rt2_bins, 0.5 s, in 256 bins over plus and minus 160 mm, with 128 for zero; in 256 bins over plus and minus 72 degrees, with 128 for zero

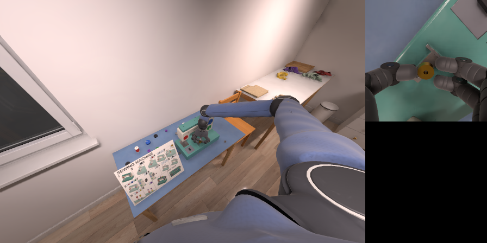R 689 -405 826, 2 -2 -100, 59 80 -1, 24, tips 0 -24 158, 15 22 160, -15 22 160. Base. Head -20 45. Camera 133 -37 1745, 66 -24 -71, -34 -94 0

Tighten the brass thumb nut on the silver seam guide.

0 128 128 128 127 130 221 216 128 128 129 128 128 128 128 128 128 128 128 128 128 128
